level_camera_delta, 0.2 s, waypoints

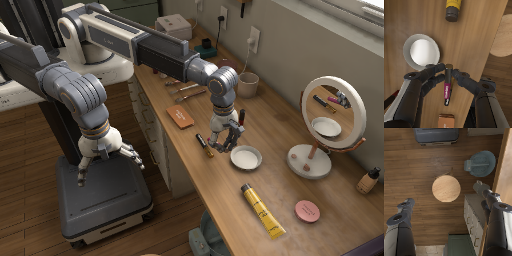R -215 552 419, 0 100 0, 91 0 41, 126, tips 0 -75 146, 12 74 147, -12 74 147. L 96 652 592, 9 99 -6, -85 4 -52, 11, tips 0 16 145, 12 -13 147, -12 -12 147. Camera 1510, -1 69 72, 100 2 0

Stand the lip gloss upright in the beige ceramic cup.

R500500500500500500500 L517474549486491490489t500495498i500504499m500504498
